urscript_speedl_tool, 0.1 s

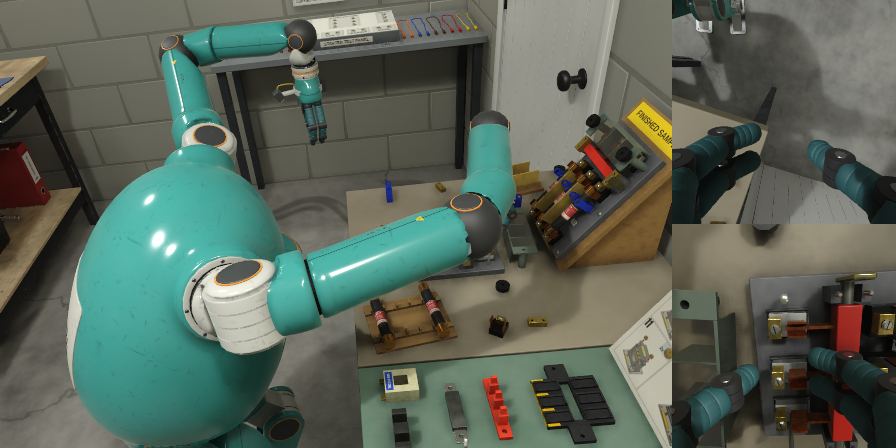R 232 717 909, 1 100 -1, -100 1 -2, 36, tips 0 -27 145, 12 26 146, -12 26 147. L -119 603 1206, 0 100 0, -30 0 95, 34, tips 0 26 145, 12 -25 147, -12 -25 147. Base. Camera 772, -6 59 81, 99 11 0

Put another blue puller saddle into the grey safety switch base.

speedl(in_tool([0.007, 0.001, -0.035, 0.00, 0.00, 0.00]), a=5) # right
rq_move(180) # right
set_thumb([0.000, -0.009, 0.000]) # right
set_index([0.000, 0.009, 0.000]) # right
set_middle([0.000, 0.009, 0.000]) # right
speedl(in_tool([-0.006, 0.000, 0.000, 0.00, 0.00, 0.00]), a=5) # left
rq_move(185) # left
set_thumb([0.000, 0.000, 0.000]) # left
set_index([0.000, 0.000, 0.000]) # left
set_middle([0.000, 0.000, 0.000]) # left
set_base([0.000, 0.000, 0.00])
